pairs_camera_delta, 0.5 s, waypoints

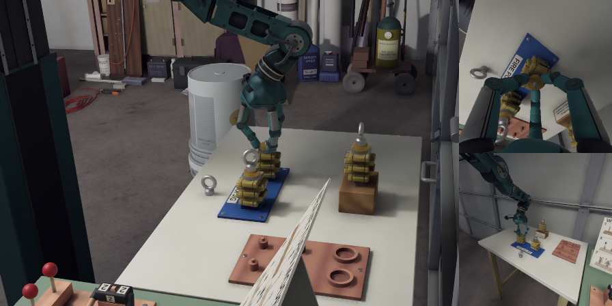R 81 -23 1376, 7 91 41, 98 1 -19, 24, tips 0 -21 152, 17 10 153, -18 10 153. Base. Camera 647, -5 -91 -42

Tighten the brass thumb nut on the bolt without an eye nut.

position x=+1 y=+0 z=+0 rotation rx=+2.1 ry=+23.3 rz=+11.2 grip=-15 thumb thumb_x=+0 thumb_y=+9 thumb_z=-4 index index_x=-12 index_y=-8 index_z=-6 middle middle_x=+12 middle_y=-7 middle_z=-6 | base forward=+0 left=+0 turn_left=+0.0
